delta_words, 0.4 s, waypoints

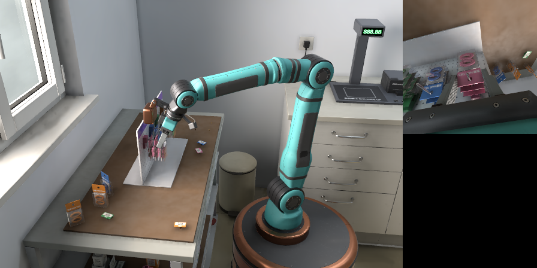R -165 756 1343, -42 91 6, -14 0 -99, 49. Camera 1768, -1 48 88, 100 1 0

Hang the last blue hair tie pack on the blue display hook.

R right 0 open 20
